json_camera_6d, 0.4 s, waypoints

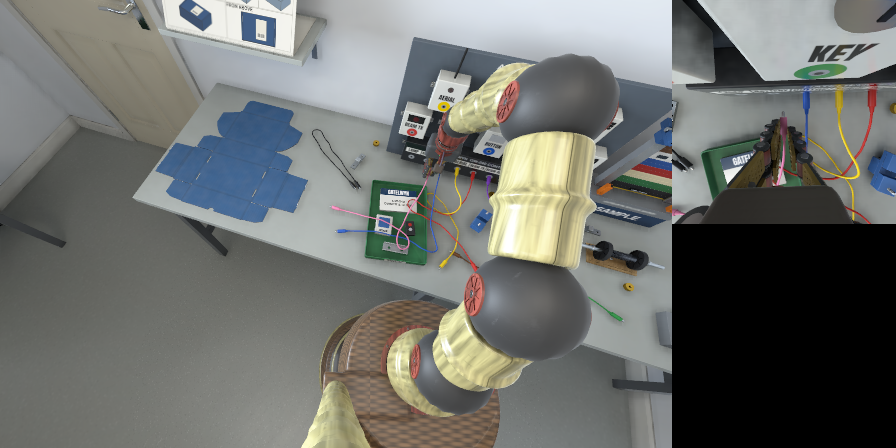R 324 -182 990, 5 28 96, 95 28 -13, 10. Base. Camera 909, 0 -43 -90
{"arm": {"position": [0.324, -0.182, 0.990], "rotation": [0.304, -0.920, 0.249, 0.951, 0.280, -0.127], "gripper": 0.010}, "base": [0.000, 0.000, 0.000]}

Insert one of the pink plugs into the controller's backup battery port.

{"arm": {"position": [0.327, -0.189, 1.011], "rotation": [0.302, -0.922, 0.242, 0.952, 0.279, -0.126], "gripper": 0.000}, "base": [0.000, 0.000, 0.000]}
